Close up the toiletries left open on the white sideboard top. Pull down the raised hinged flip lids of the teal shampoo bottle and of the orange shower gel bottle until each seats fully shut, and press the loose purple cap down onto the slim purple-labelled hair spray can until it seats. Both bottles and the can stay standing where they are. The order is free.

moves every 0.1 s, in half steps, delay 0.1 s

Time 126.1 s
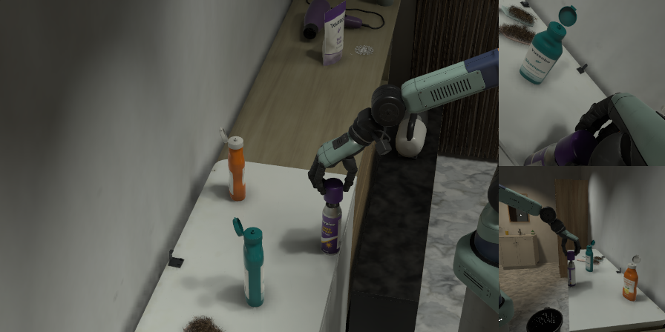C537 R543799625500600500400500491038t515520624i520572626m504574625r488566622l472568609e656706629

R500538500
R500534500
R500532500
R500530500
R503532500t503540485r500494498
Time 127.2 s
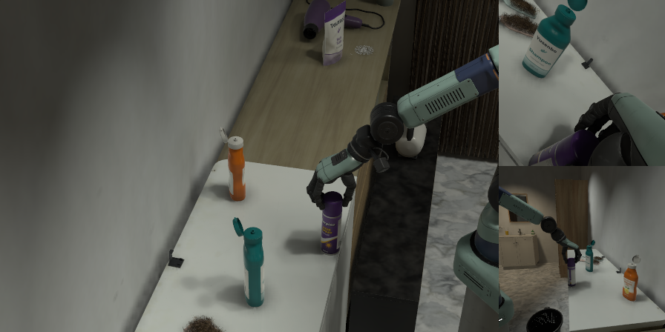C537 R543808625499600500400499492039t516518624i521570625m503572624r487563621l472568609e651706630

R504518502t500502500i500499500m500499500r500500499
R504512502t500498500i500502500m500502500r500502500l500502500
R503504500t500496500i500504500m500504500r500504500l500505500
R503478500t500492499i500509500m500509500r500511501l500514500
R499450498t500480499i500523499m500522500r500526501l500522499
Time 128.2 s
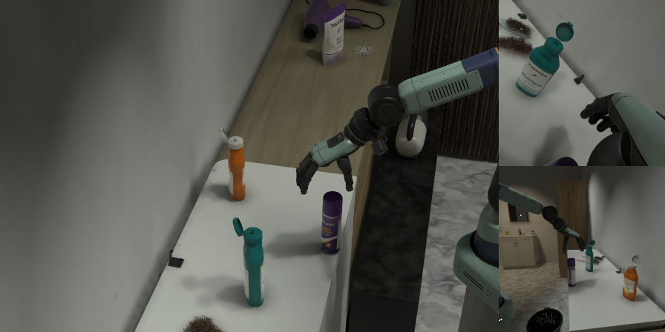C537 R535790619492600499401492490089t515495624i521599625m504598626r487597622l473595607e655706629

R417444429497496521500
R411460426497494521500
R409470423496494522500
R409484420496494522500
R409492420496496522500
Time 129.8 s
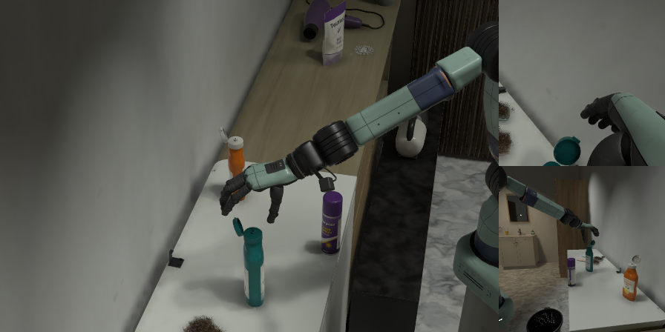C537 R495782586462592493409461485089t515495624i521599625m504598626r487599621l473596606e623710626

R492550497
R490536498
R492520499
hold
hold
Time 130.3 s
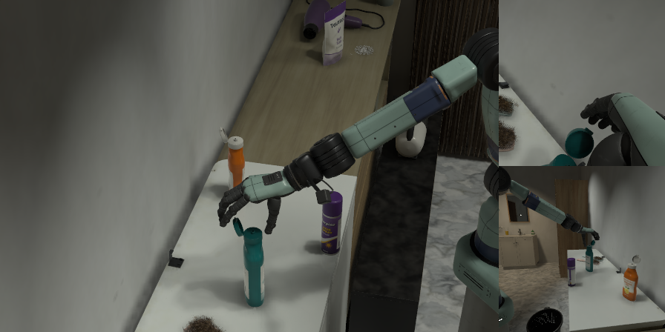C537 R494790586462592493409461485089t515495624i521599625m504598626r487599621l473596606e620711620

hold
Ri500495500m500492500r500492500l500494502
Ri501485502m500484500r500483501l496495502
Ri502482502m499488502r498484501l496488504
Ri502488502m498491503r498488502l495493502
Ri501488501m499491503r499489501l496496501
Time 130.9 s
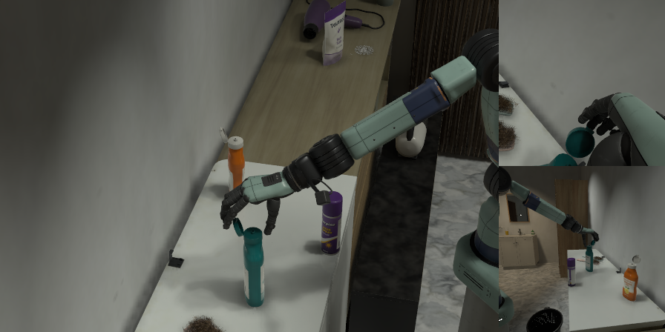C537 R494790586462592493409461485075t515495624i522583627m504585627r486583622l470584611e620711620

Ri500488500m500489501r500489501l497500500
Ri499487500m501487500r501488500
Ri499487499m501487499r501488499
Ri499487498m500487498r501488498
Ri499487497m500487497r501489498
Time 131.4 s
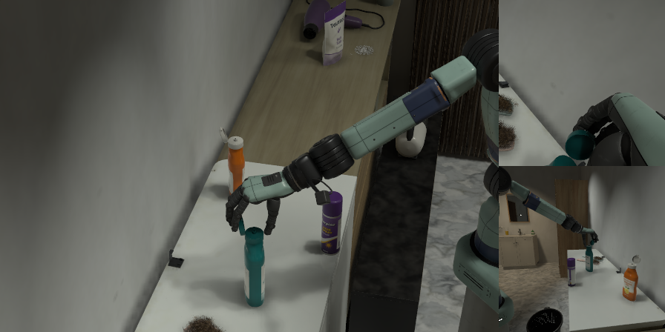C537 R494790586462592493409461485058t515494624i522566628m504568628r486566623l467580612e620711620

Ri499490498m500490497
Ri499492498
Ri500494499
Ri500499500
R506494500i500502500
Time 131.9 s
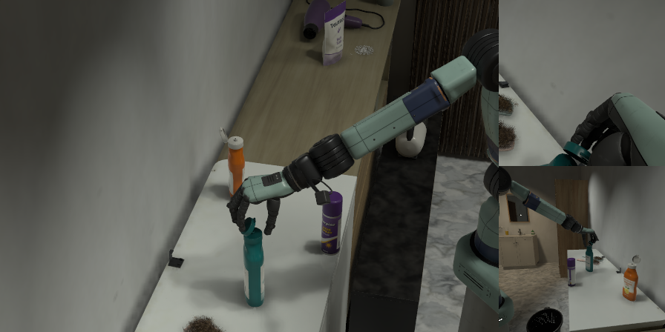C537 R494790586462592493409461485045t515495624i521552625m504556625r487557621l467580612e620711620

R513482502i500503501
R522480504
R532492506l500501500
R535510507
R531524505
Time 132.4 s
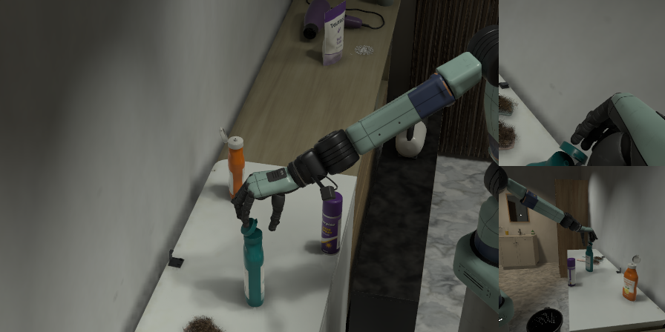C537 R498788587461592493409461485046t515495624i521556626m504556625r487557621l467580612e625710622

R521530503
R513532502
R506530500
R503534500i500500499m501498501
R500526500i500499498m501496501
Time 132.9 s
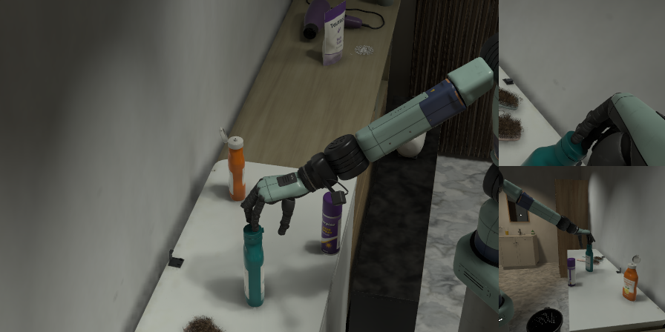C537 R501792587460592493410460485048t515495624i521557626m504558625r487557621l467581612e629710613

R500506500i500498499m501493501
R500488500i500496498m501491500
R500480500i500499500
R500482500i500500501
Ri500502501m499503500
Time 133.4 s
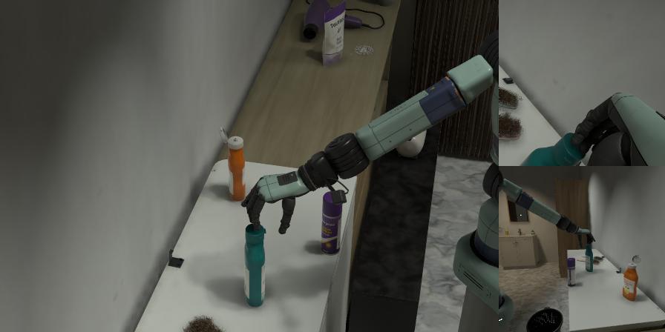C537 R501790588461592493409461485042t515495624i521554624m505549625r487557621l467581612e628709621

R502498499i500501501m499506501
hold
hold
hold
R496482511t500513500i500523501m500525500r500526501l505506498
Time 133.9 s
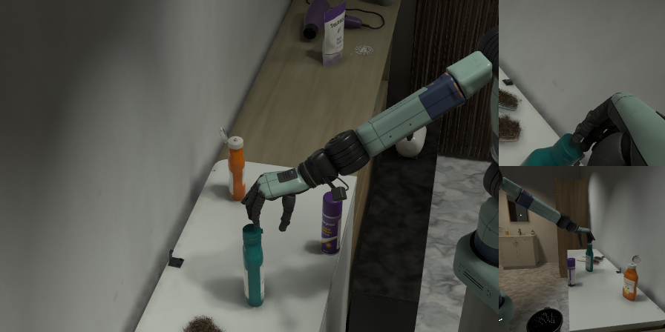C537 R502789587462592493409461485046t515495624i521556626m504555626r487557621l467581612e628709621

R494464527t500501500i500536501m500540500r500537501l503513496
R488454559t500498500i500535500r501534501l504516494
R485462583i500525498e506496561
R479474603m500510499r500509498l501508496e503500561
R477480610e499502562
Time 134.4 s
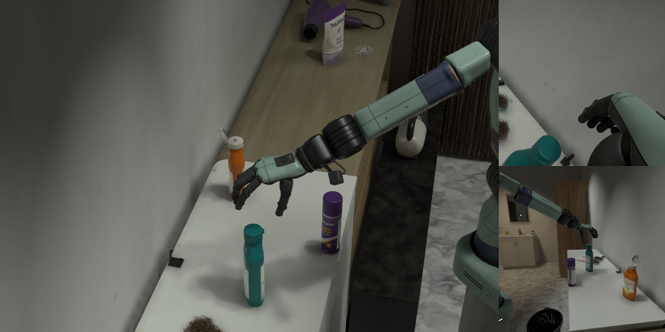C537 R500782598462592493409461485085t515495625i521596626m504594626r488595623l472594607e629708633

R475486617e494506566
R473492622e491510575
R475500623r500501500e487514583
R475506626500502500500e485520593
R475510623
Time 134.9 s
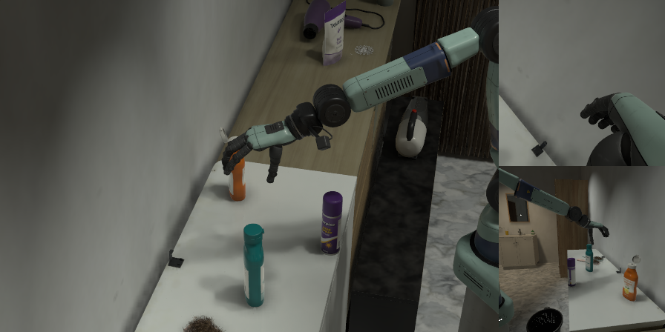C537 R494780623462592493409461484089t515495625i521599625m504599625r487599621l473595607e627711649

R475514623
R475516623
R475518623
R475518620
R475518620500502500500
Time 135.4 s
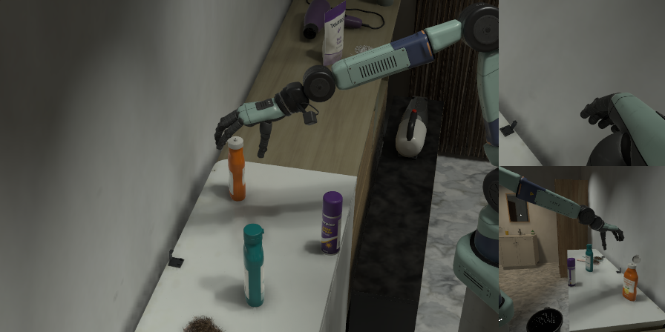C537 R489783651462592493409461485089t515495625i521599625m504599625r487600621l473596607e624719670

R476518619
R477518613
R481516597
R484514575
R491508545
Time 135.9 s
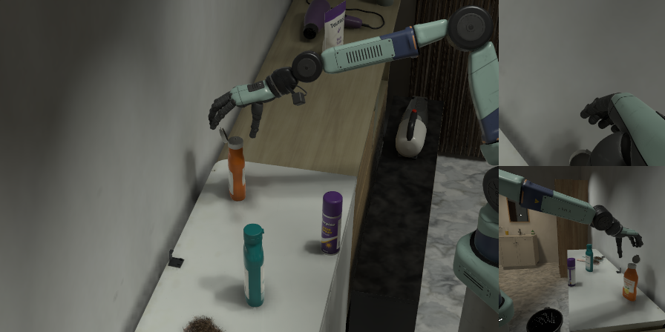C537 R484787675462592494409461486089t515495625i521599625m504599625r487600621l473596607e621729685

R496504522
hold
hold
hold
R499520498
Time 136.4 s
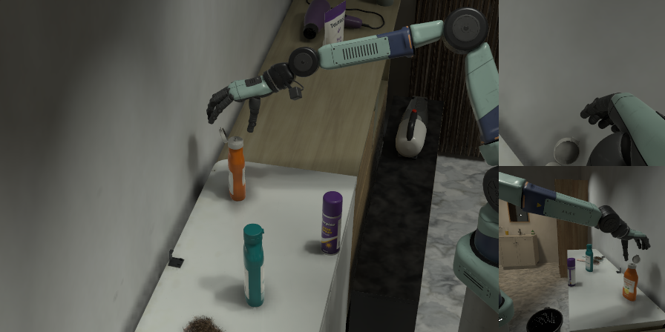C537 R483788679462592494409461486089t515495625i521599625m504599625r487600621l473596607e621730687

R494538500
R490548498
R487536498
R490520498
hold
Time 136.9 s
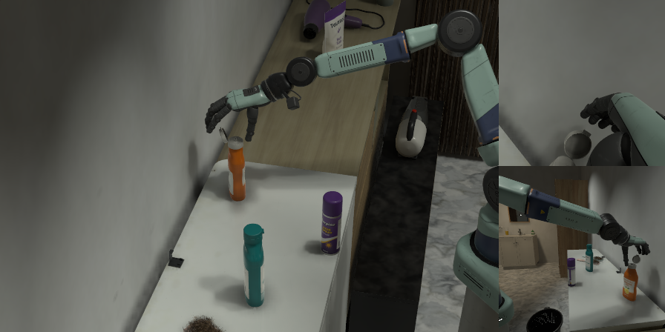C537 R481795679462592494409461486089t515495625i521599625m504599625r487600621l473596606e618733689

R500502500
hold
hold
Ri500495500m500493500r500493500l500494502
Ri500484502m500483500r500483501l496495502
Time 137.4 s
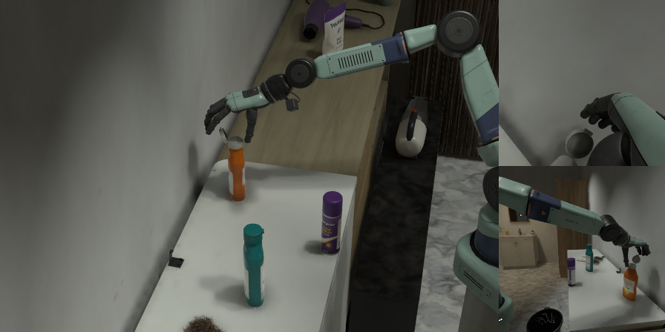C537 R481795679462592494409461486088t515495625i521598625m504598625r487598621l473595607e618733689

Ri501482502m499487502r498483501l496488504
Ri502488502m499491503r497488502l495493502
Ri501488501m499491503r498489501l496495501
Ri500488500m500489501r500489501l497500500
Ri499487500m500487500r501488500
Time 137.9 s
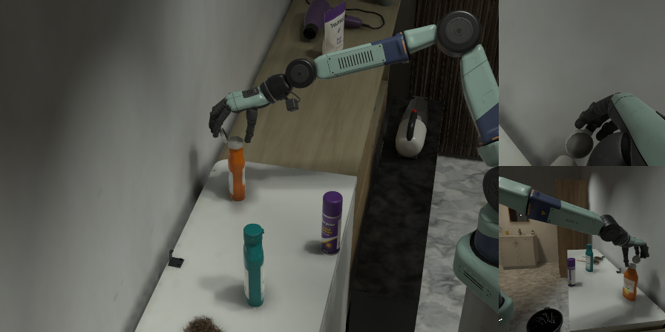C537 R481795679462592494409461486067t515495625i523576628m503578629r485576623l468579612e618733689

Ri499487499m501487499r502488499
Ri499487498m501487498r502488499
Ri499486497m501487497r502489498
Ri499491498m500489497
Ri500496499
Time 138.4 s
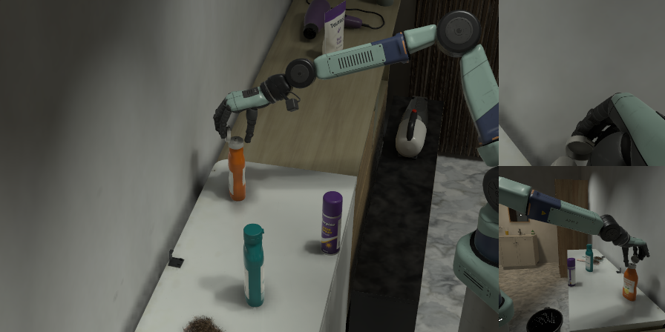C537 R481795679462592494409461486048t515495625i521556625m504559626r488559622l467580612e618733689

hold
Rm500499500
R504494502
R513486502
R525484505
R534494505
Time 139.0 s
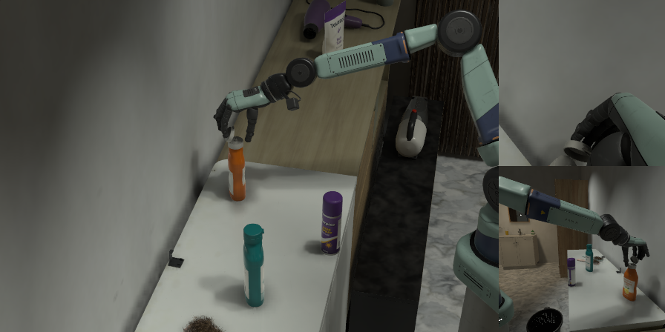C537 R483794679462592494409461486046t515495625i521556625m504556625r488558621l467580612e620732689

R536510505l500501500
R532522506
R522530504
R513532502
R506530500
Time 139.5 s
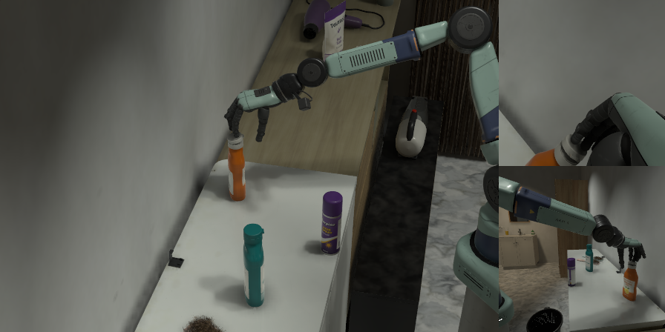C537 R489796680461592494409461486046t515495625i521556625m504556625r488558621l467581612e625732691

R503534500m501499501
R503518500m501498501
R500492500m501496502
R502480499i499498501m500493501
R499482498m500492500
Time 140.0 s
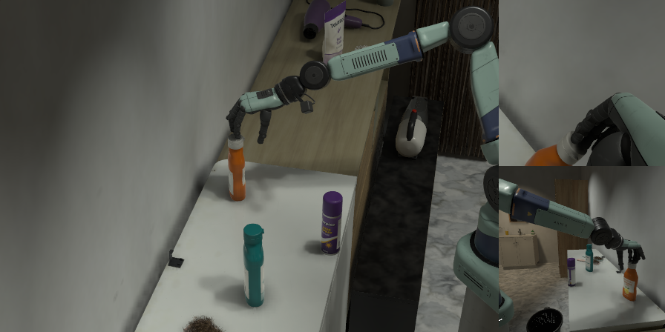C537 R490796681461592494409460486046t515495625i521556625m505556626r488558621l467581612e626731691

R499488498i500499500m500498499
Ri500500499m500503499
Ri500502500m500505500
R500500500i500501500
R500494500t500513500i500520501m499523501r499521501l504506498
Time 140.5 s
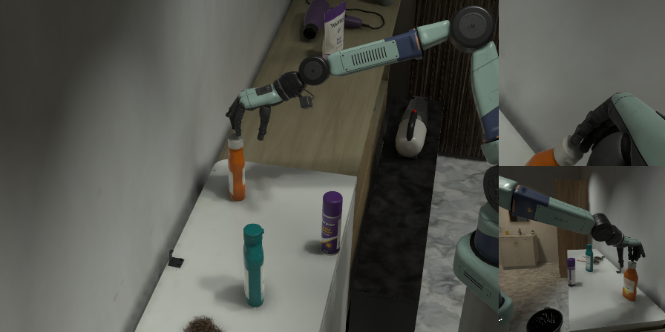C537 R490794680462592494409461486045t515495625i521556626m504554625r488558621l467581612e626731690

R504478499t500502500i500539500m500536501r500540500l504516495
R511458498t500491498i500539500m500544500r500544500l503518493
R530440492t500485498i500530498l501515494
R548432485i500514498m500519498r500514499l502508496
R565438480i500509498l501507497
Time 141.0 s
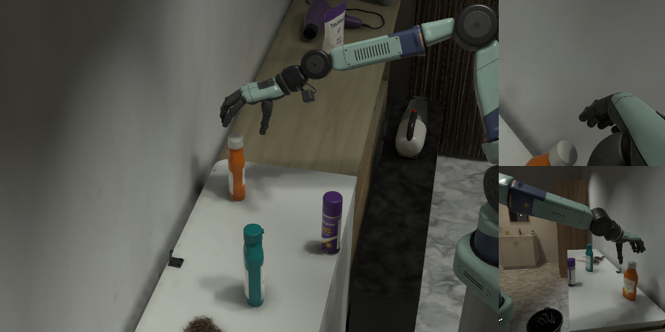C537 R493787680462592494409461486096t515489623i521600626m504601626r488604622l472596606e631726687

R569450479l500507497
R564464482l499507497
R548476485
hold
R510496496
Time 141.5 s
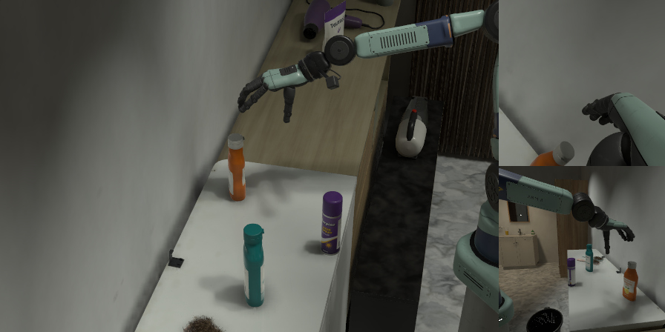C537 R506778675461592494409461486096t515488623i521606624m504606625r487607622l472604602e644720681

hold
Rl500499501
hold
Rl500500501
hold
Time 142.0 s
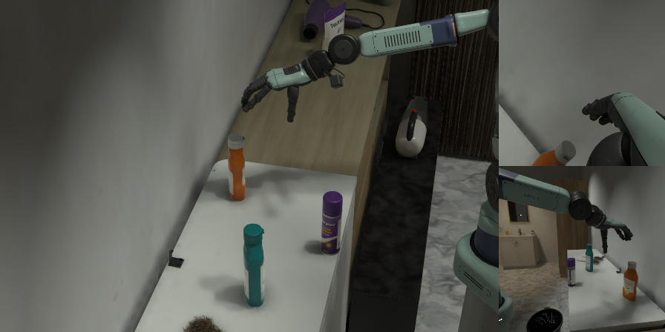C537 R506777675462592494409461486096t515488623i521606624m504606625r487607622l472604603e644720681

hold
hold
hold
hold
hold
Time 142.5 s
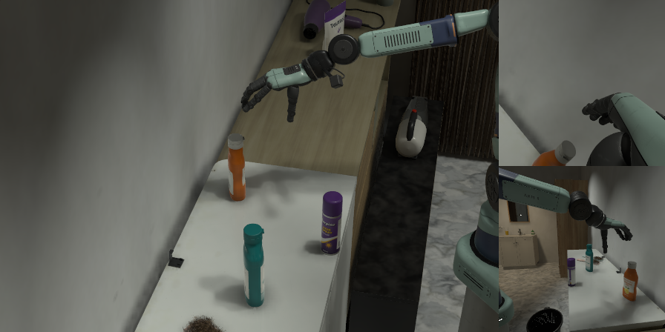C537 R506777675462592494409461486096t515488623i521606624m504606625r487607622l472603603e644720681

hold
hold
hold
hold
hold
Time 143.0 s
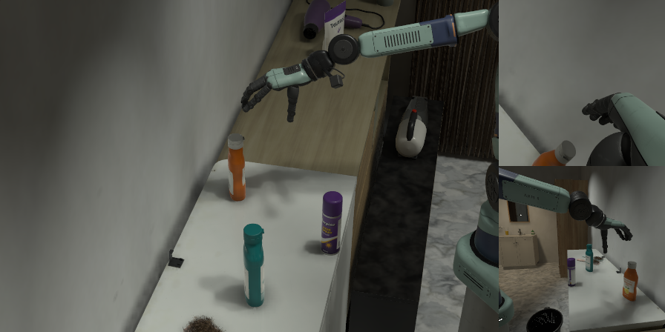C537 R506777675462592494409461486096t515488623i521606624m504606625r487607622l472603603e644720681

done
